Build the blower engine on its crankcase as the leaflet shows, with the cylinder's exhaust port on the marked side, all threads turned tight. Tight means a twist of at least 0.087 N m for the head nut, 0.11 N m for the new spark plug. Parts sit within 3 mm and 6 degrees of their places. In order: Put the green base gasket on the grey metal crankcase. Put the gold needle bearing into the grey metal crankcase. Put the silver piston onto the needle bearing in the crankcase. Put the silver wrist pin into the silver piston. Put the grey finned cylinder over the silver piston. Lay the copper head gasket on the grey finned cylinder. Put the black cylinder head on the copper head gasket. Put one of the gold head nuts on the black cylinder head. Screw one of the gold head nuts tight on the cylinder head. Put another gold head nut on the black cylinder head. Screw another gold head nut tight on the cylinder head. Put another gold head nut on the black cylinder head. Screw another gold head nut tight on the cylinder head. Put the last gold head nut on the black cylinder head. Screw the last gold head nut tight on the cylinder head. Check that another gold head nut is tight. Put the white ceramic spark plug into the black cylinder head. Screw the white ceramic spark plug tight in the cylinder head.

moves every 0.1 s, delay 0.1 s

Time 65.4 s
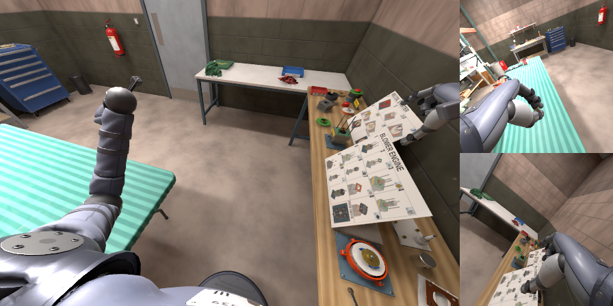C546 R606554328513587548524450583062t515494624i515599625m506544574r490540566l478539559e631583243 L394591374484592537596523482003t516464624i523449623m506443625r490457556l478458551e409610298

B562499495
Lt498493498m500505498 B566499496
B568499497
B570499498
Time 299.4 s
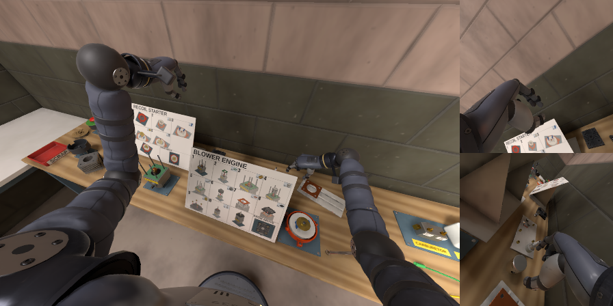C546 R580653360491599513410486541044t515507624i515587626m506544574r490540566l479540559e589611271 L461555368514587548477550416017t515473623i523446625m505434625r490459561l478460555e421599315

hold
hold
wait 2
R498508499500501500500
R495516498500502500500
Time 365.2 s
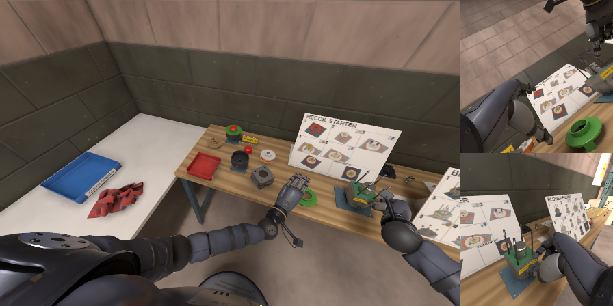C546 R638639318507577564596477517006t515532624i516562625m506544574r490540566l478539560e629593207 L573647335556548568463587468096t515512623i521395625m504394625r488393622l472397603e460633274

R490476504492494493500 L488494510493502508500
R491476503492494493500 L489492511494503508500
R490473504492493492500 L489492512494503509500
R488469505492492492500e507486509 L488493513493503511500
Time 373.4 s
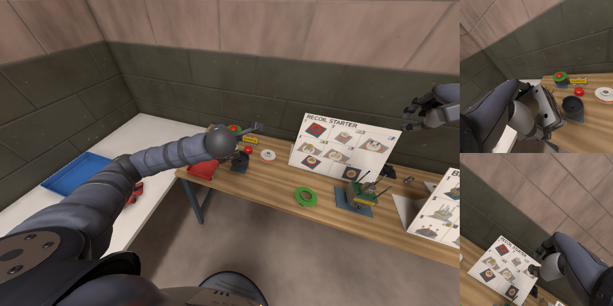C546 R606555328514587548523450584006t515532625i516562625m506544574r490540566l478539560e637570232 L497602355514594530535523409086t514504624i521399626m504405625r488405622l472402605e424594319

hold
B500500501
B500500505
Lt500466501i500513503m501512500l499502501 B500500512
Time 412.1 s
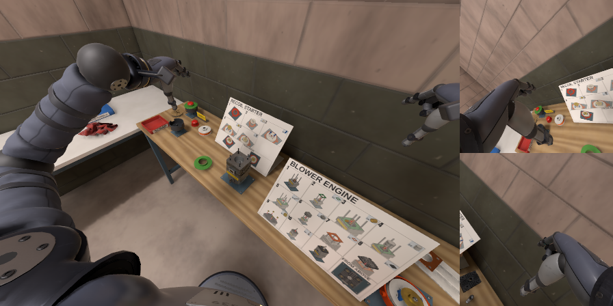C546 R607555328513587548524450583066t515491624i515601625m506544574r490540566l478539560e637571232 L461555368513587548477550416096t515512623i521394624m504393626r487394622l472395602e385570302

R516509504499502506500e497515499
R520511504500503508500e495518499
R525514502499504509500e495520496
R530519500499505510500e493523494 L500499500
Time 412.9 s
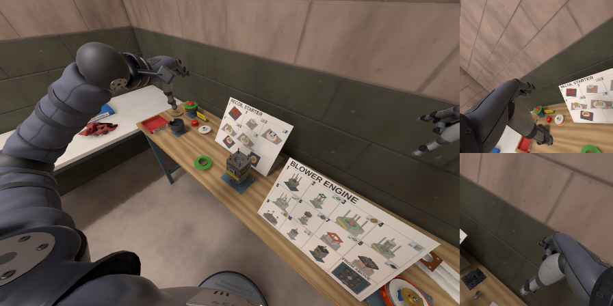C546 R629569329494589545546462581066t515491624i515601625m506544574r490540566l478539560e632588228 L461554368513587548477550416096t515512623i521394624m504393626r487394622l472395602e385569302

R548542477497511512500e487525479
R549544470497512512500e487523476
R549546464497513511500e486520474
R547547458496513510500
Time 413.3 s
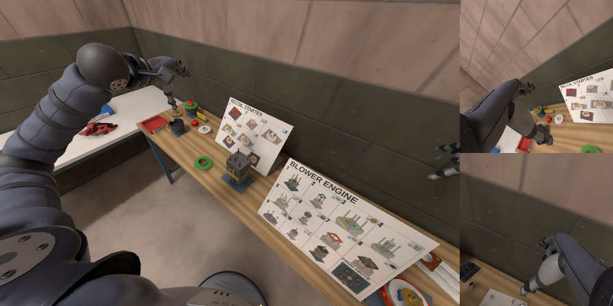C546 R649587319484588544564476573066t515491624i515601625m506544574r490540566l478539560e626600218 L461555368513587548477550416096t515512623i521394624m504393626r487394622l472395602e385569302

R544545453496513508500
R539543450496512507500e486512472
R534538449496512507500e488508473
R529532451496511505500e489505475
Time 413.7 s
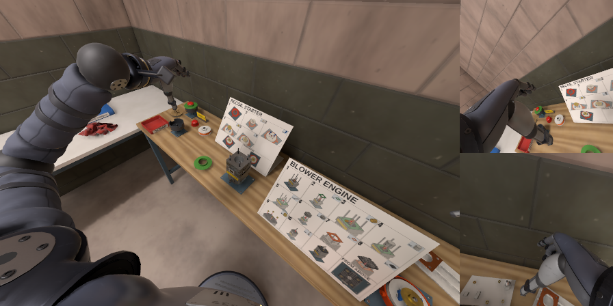C546 R669607299479588543579489560066t515491624i515601625m506544574r490540566l478539560e619607206 L461555368513587548477550416096t515512623i521394624m504393626r487394622l472395602e385569302

R524527456496510504500e490503479 L500500500
R518521462497508503500e491502483
R513516469497506502500e493501486
R508511479498504501500e496500490
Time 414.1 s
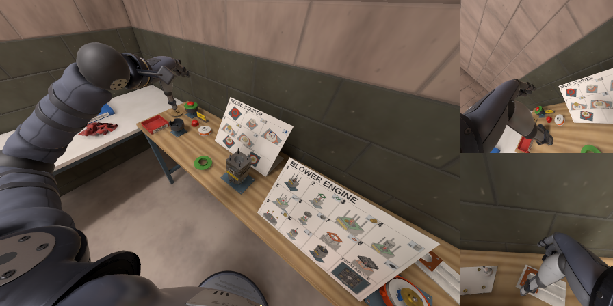C546 R680619279479589542588498548066t515491624i515601625m506544574r490540566l478539560e615609197 L461555368513587548477550416096t515512623i521394624m504393626r487394622l472395602e385569302

R504505489499503501500
R502501497
hold
hold
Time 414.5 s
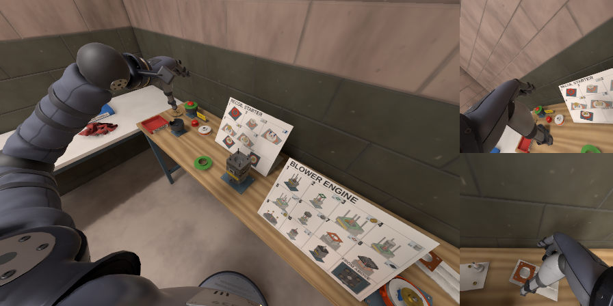C546 R683622273480589541590500544066t515491624i515601625m506544574r490540566l478539560e614609194 L461555368513587548477550416096t515512623i521394624m504393626r487394622l472395602e385569302

hold
hold
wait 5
R500502500
R500511501
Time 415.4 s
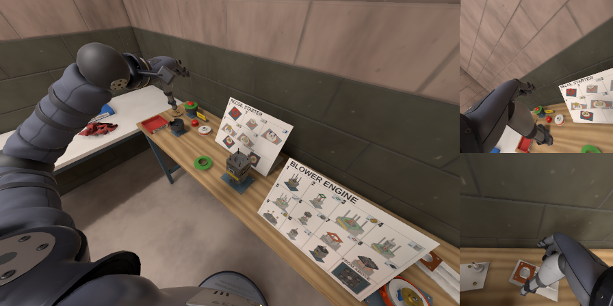C546 R683622273480589541590500544066t515491624i515601625m506544574r490540566l478539560e614609194 L461555368513587548477550416096t515512623i521394624m504393626r487394622l472395602e385569302

R501523502
R503534503
R504542503
R504544504
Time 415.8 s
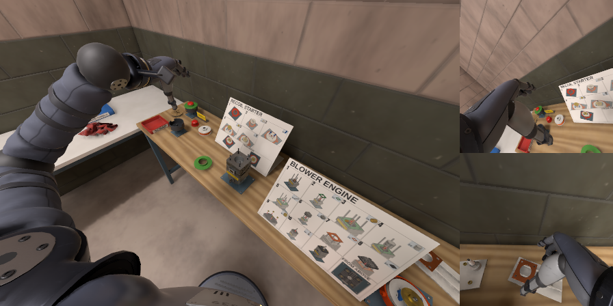C546 R684634274480589541590500544066t515491624i515601625m506544574r490540566l478539560e612611195 L461555368513587548477550416096t515512623i521394624m504393626r487394622l472395602e385569302

R503544504
R503543504
R503542504
R503534503
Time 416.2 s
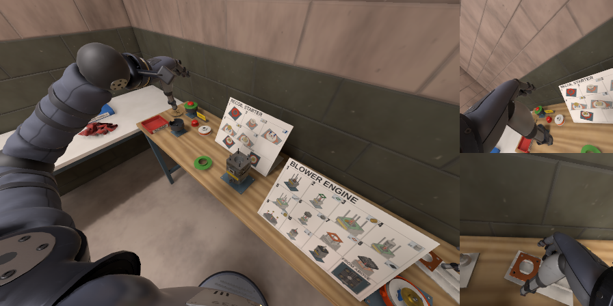C546 R685654276480589541590500544066t515491624i515601625m506544574r490540566l478539560e608616199 L461555368513587548477550416096t515512623i521394624m504393626r487394622l472395602e385569302

R502524502
R501512501
hold
hold
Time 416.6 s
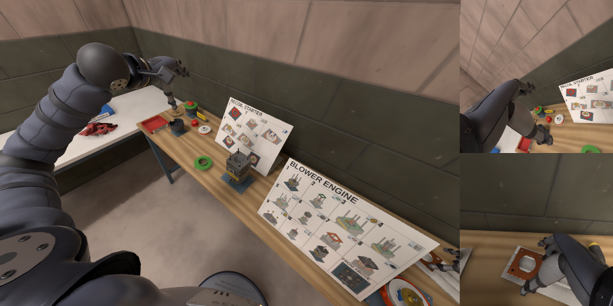C546 R686663277480589541590500544066t515491624i515601625m506544574r490540566l478539560e607618202 L461555368513587548477550416096t515512623i521394624m504393626r487394622l472395602e385569302

hold
hold
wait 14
R499507506
R499515512
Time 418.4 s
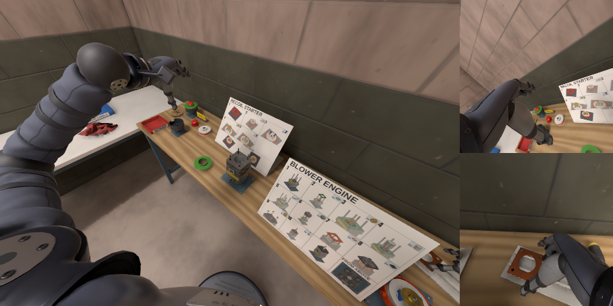C546 R686663277480589541590500544066t515491624i515601625m506544574r490540566l478539560e607618202 L461555368513587548477550416096t515512623i521394624m504393626r487394622l472395602e385569302

R499517512
R500516507
R500516503
R499514500
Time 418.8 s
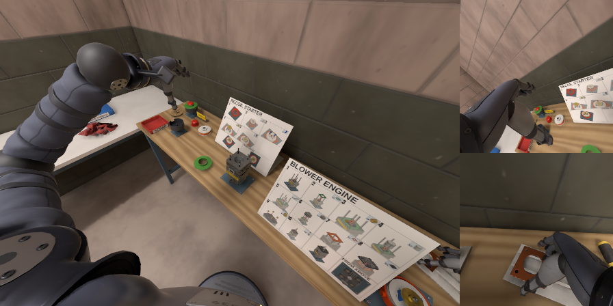C546 R686670281480589541590500544066t515491624i515601625m506544574r490540566l478539560e607619207 L461555368513587548477550416096t515512623i521394624m504393626r487394622l472395602e385569302

R500508500
hold
R500500500
hold
hold
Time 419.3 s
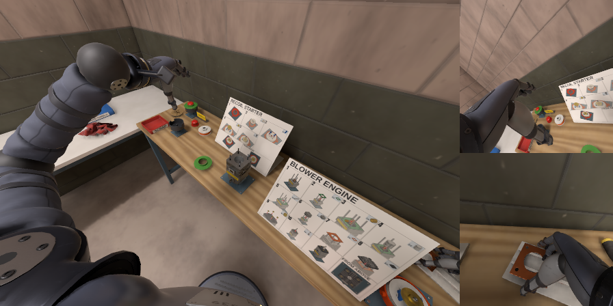C546 R686673281480589541590500544066t515491624i515601625m506544574r490540566l478539560e607620209 L461555368513587548477550416096t515512623i521394624m504393626r487394622l472395602e385569302

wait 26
Rt500502500i500499500
Rt500511500i500491500
Rt500512500i500490500
Rt500512500
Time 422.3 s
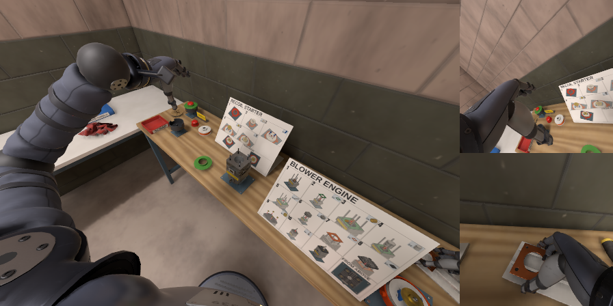C546 R686673281480589541590500543057t515498625i515595626m506544574r490540566l478539560e607620209 L461555368513587548477550416096t515512623i521394624m504393626r487394622l472395602e385569302

Rt500501500i500500499
Rt500504501i500498501r500500499
Rt500509501i500493501m501499497r500500497l501500498
Rt500512501i500490502m501500497
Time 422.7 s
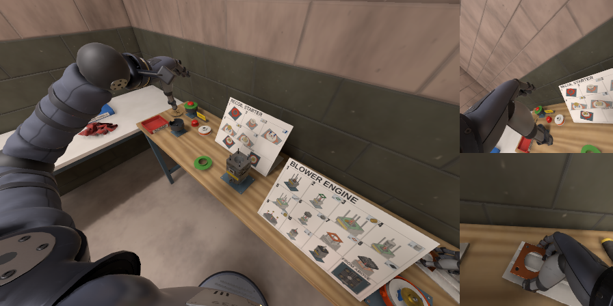C546 R686673281480589541590500544053t515501625i515593626m506544574r490540566l478539559e607620209 L461555368513587548477550416096t515512623i521394624m504393626r487394622l472395602e385569302

Rm500500497r500500497l501501497
Rm500500497r500500497
Rm500500497l501500497
Rm500500497r500500497l500500498
Rm500500497l500500498
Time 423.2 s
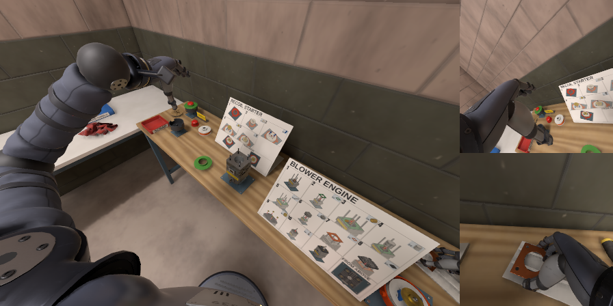C546 R686673281480589541590500543052t515502625i515594626m506544569r490540562l479540556e607620209 L461555368513587548477550416096t515512623i521394624m504393626r487394622l472395602e385569302

Rm500500497r500501497l500500498
hold
Rm500500497r500501497l500501498
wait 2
Rm500501498r500501499l500501499
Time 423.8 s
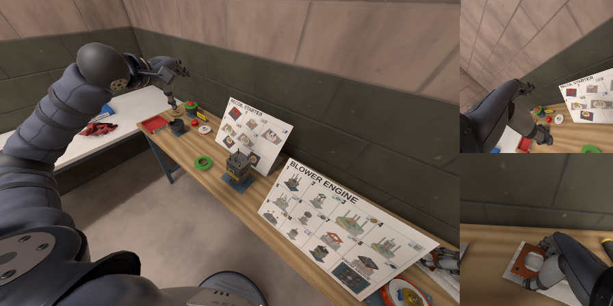C546 R686673281480589541590500544052t515502625i515594626m506544564r490541557l478541552e607620209 L461555368513587548477550416096t515512623i521394624m504393626r487394622l472395602e385569302

hold
hold
Rr499502499
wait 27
R500489500
R500477500
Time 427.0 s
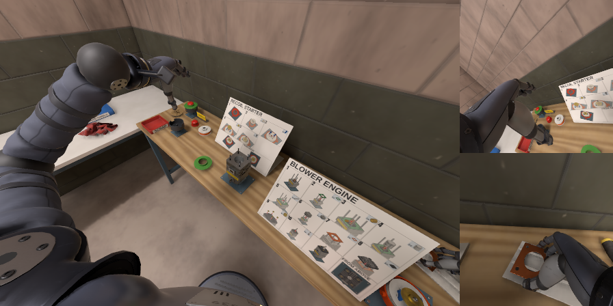C546 R686673281480589541590500544052t515502625i515594626m506545562r490543556l478542551e607620209 L461555368513587548477550416096t515512623i521394624m504393626r487394622l472395602e385569302

R498469501500499500500
R494466504499497500500
R485462509498495502500
R476459515498492503500
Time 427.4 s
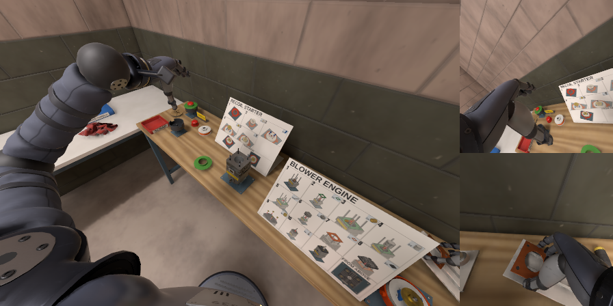C546 R684659283479590539589501546051t514503625i515593626m506545562r490543556l478542551e608618205 L461555368513587548477550416096t515512623i521394624m504393626r487394622l472395602e385569302

R471457519497490504500
R468455521496490504500
R468452521496490504500
R468453521496489504500
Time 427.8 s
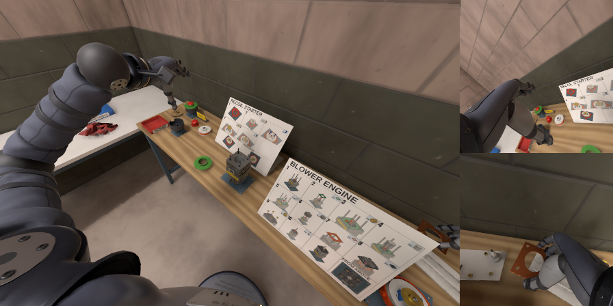C546 R670640291469590531581508558051t514503625i515593626m506545562r490543556l478542551e612614203 L461555368513587548477550416096t515512623i521394624m504393626r487394622l472395602e385569302

R467456523497490504500
R466459526497491504500
R465464529497492504500
R464468532497493503500
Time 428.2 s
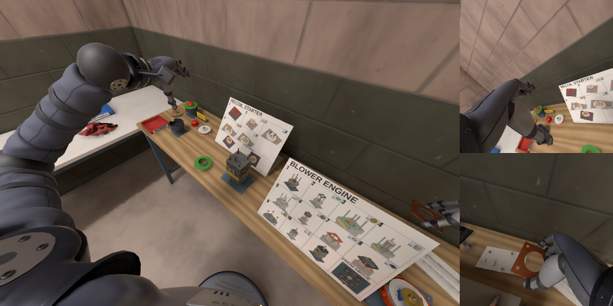C546 R655621301461590521572515568051t515503625i515593626m506545562r490543556l478542551e619608208 L461555368513587548477550416096t515512623i521394624m504393626r487394622l472395602e385569302

R461473535498494502500
R460477537499495501500
R460479539499495501500
R459480540498496501500
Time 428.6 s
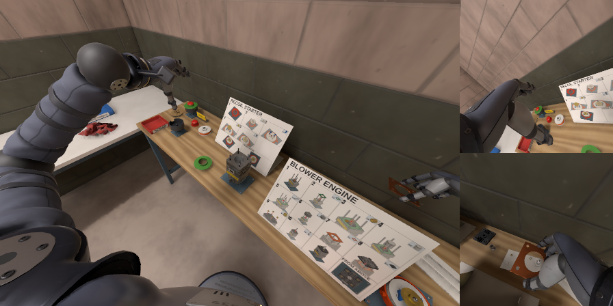C546 R637610316457589514565519573051t515503625i515593626m506545562r490543556l478542551e624603221 L461555368513587548477550416096t515512623i521394624m504393626r487394622l472395602e385569302

R459481541498496501500
R459481541499496501500
R459481541499496500500
R458481540498496500500
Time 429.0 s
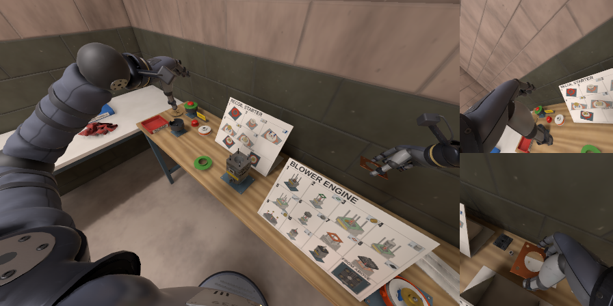C546 R619602334456589509560522577051t515503625i515593626m506545562r490543556l478542551e623600241 L461555368513587548477550416096t515512623i521394624m504393626r487394622l472395602e385569302

R458481540498496501500
R459481540499496501500
R459481540499496501500
R459481539498496500500
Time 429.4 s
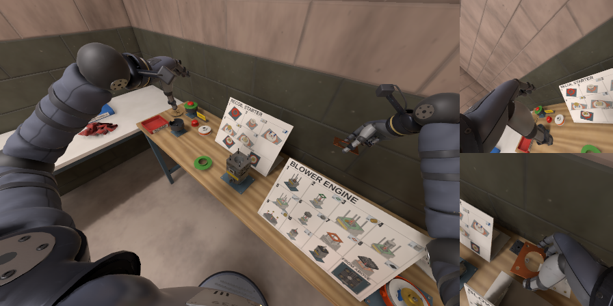C546 R601593351455589503555525579051t515503625i515593626m506545562r490543556l478542551e615594263 L461555368513587548477550416096t515512623i521394624m504393626r487394622l472395602e385569302

R458483537499497500500
R457487534500497500500
R455494528501498500500
R454501521502500499500
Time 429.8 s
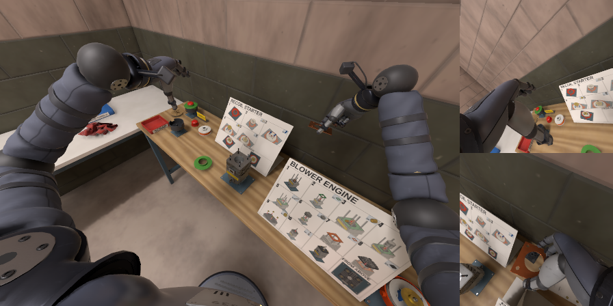C546 R582587367455589499551527582051t515503625i515593626m506545562r490543556l478542551e603586281 L461555368513587548477550416096t515512623i521394624m504393626r487394622l472395602e385569302

R452510512504502498500
R450517505506503498500
R449523499506504498500e483522498
R448526495507505498500e491517496
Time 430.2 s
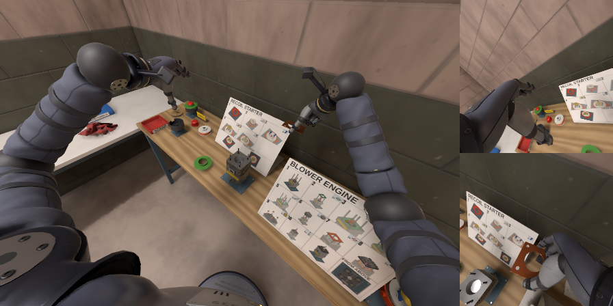C546 R560593372457590506554520582051t515503625i515593626m506545562r490543556l478542551e593589286 L461555368513587548477550416096t515512623i521394624m504393626r487394622l472395602e385569302

R447528494507505498500e494511497
R447529494507505498500e486513499
R446529495507505498500e475517501
R446528495507504497500
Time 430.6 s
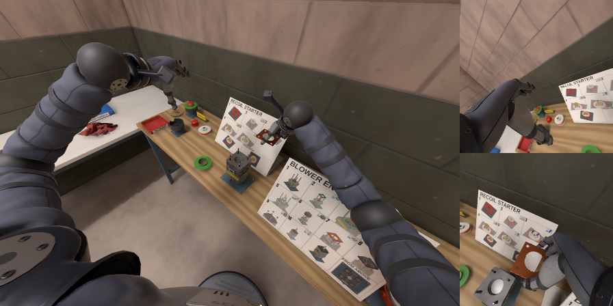C546 R537605370462590519561510579051t515503625i515593626m506545562r490543556l478542551e587596285 L461555368513587548477550416096t515512623i521394624m504393626r487394622l472395602e385569302

R448527495507504497500
R453526495506504498500
R465523496504503499500
R478520497503502499500
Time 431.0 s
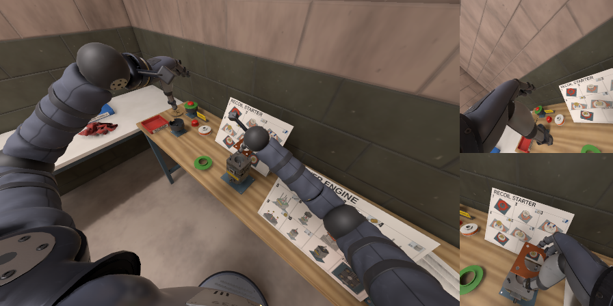C546 R515617368466589529566500575051t515503625i515593626m506545562r490543556l478542551e574603285 L461555368513587548477550416096t515512623i521394624m504393626r487394622l472395602e386569302

R490520498e493506497
R497518499501501500500e499504497
R500511500e500503497
hold
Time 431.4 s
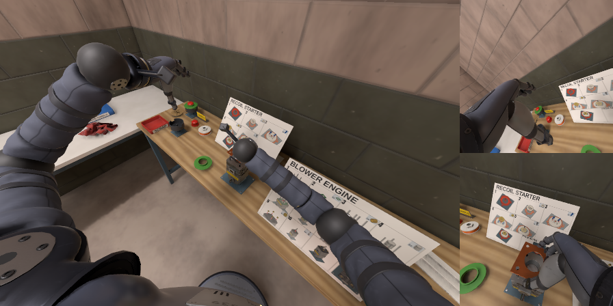C546 R511625368468589532567498574051t515503625i515593626m506545562r490543556l478542551e569606284 L461555368513587548477550416096t515512623i521394624m504393626r487394622l472395602e385569302

hold
hold
hold
hold
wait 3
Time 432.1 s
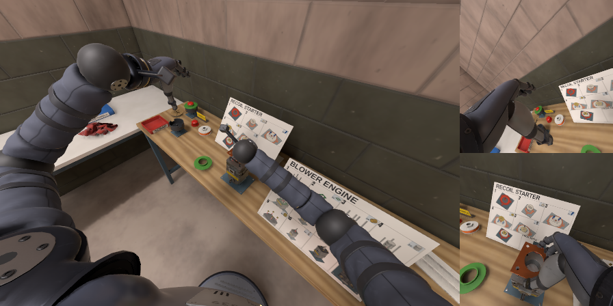C546 R511626368468589532567498574051t515503625i515593626m506545562r490543556l478542551e569607283 L461555368513587548477550416096t515512623i521394624m504393626r487394622l472395602e385569302

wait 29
R500501500497500497500
R500503501495500495500e497489509
R499504502494500495500
R499504502495500495500e497487510
